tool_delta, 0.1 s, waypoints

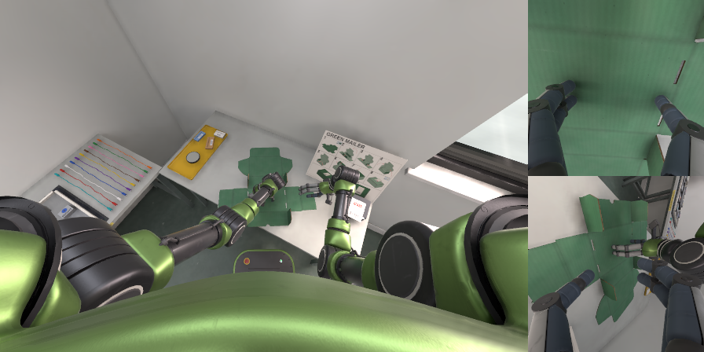R 210 833 342, -77 64 2, -64 -77 1, 60, tips 0 -39 145, 12 38 146, -12 38 146. L -15 975 368, 1 100 0, -100 1 -3, 111, tips 0 65 145, 12 -63 146, -12 -63 146. Base. Head 0 62. Camera 992, 0 88 47, 100 0 0

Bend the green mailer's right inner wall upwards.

R498500500500500500500t500499500i500500500m500500500 L495505510499501500485t500496501i500501500m500501500 B500500500 E502500
